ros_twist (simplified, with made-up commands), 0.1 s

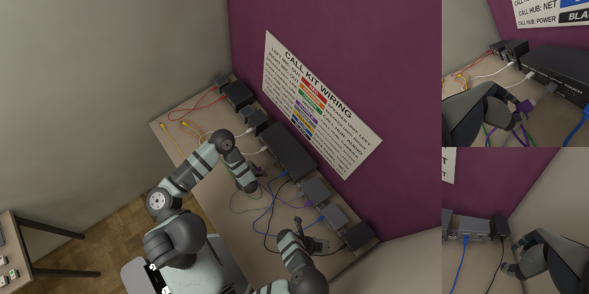R 477 -183 208, 17 16 -97, 71 -71 1, 17, tips 12 19 104, 13 60 105, 6 37 63, -8 34 56. L 486 221 88, 47 -20 -86, -21 -97 11, 7, tips 13 -25 104, 13 -53 105, 6 -38 52, -9 -36 47. Base. Camera 181 -154 1411, 16 39 -91, 84 -54 -9

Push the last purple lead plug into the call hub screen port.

right_twist: {linear: {x: 0.001, y: -0.007, z: -0.002}, angular: {x: 0.00, y: 0.00, z: 0.00}}
right_gripper: {position: 0.017}
right_thumb: {thumb_x: 0.000, thumb_y: 0.000, thumb_z: 0.000}
right_index: {index_x: 0.000, index_y: 0.000, index_z: 0.000}
right_middle: {middle_x: 0.000, middle_y: 0.000, middle_z: 0.000}
right_ring: {ring_x: 0.000, ring_y: 0.000, ring_z: 0.000}
left_twist: {linear: {x: 0.059, y: 0.094, z: -0.070}, angular: {x: 0.25, y: -0.04, z: 0.71}}
left_gripper: {position: 0.000}
left_thumb: {thumb_x: 0.000, thumb_y: 0.000, thumb_z: 0.000}
left_index: {index_x: 0.000, index_y: 0.000, index_z: 0.000}
left_middle: {middle_x: 0.000, middle_y: 0.000, middle_z: 0.000}
left_ring: {ring_x: 0.000, ring_y: 0.000, ring_z: 0.000}
cmd_vel: {linear: {x: 0.000, y: 0.000}, angular: {z: 0.00}}
